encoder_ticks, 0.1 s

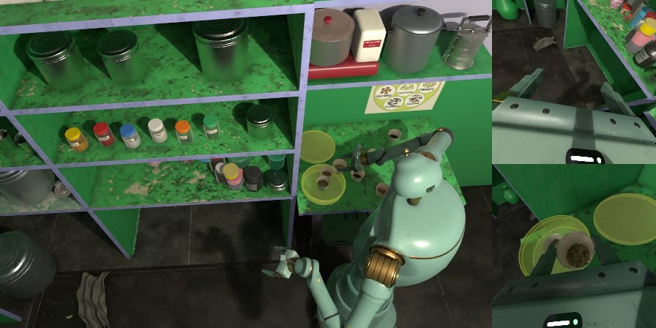R joints -40 67 -2 119 -8 -18 -105, 362 -374 142, 80 22 -55, 26 -97 -1, 69. L joints -5 42 -23 126 15 -67 -113, 435 273 173, 82 0 -57, 0 -100 0, 110. Torso joints 509. Base. Camera 146 817 1800, 32 -48 -82, -87 -49 -6
1595,2815,2026,3407,1958,1843,848,69,1996,2527,1787,3481,2223,1285,758,110,509,0,0,2048

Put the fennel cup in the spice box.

1633,2828,1960,3428,1937,1865,826,64,1996,2526,1787,3481,2223,1285,758,110,509,0,0,2048
